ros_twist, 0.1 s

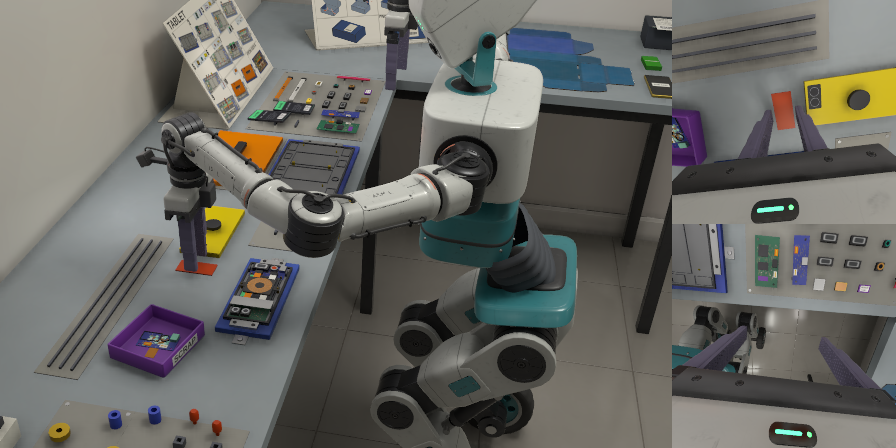R 285 -360 964, 0 0 -100, 0 -100 0, 128. L 517 357 846, 0 0 -100, 6 -100 0, 40. Base. Camera -58 1503 1726, 21 -82 -54, -96 -26 2

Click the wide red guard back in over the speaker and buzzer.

right_twist: {linear: {x: 0.000, y: 0.000, z: 0.000}, angular: {x: 0.00, y: 0.00, z: 0.00}}
right_gripper: {position: 0.128}
left_twist: {linear: {x: 0.000, y: 0.001, z: -0.018}, angular: {x: 0.00, y: 0.00, z: 0.00}}
left_gripper: {position: 0.040}
cmd_vel: {linear: {x: 0.000, y: 0.000}, angular: {z: 0.00}}
